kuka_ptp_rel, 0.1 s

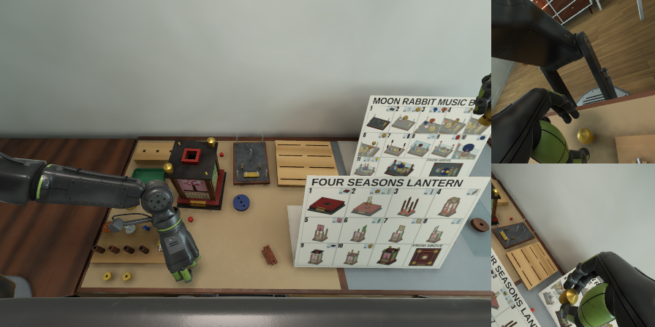R joints 94 95 -58 115 106 -85 1, 352 -396 455, 0 0 -100, 92 40 0, 18, tips 15 29 124, 24 61 126, 6 62 126, -10 43 56, -22 42 51. L joints 74 47 -122 117 101 -56 -99, 204 172 52, 0 0 -100, 92 40 0, 46, tips 15 -16 124, 24 -77 126, 6 -77 125, -10 -40 66, -21 -39 60. Torso joints 473. Base. Head 0 55. Camera 93 -1 681, 57 0 -82, 0 -100 0

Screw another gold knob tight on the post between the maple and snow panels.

R: GRIP(3.3)
L: PTP_REL {A1 -1.33, A2 -0.68, A3 -0.05, A4 -1.44, A5 -0.45, A6 0.68, A7 -0.61}
L: GRIP(46.0)
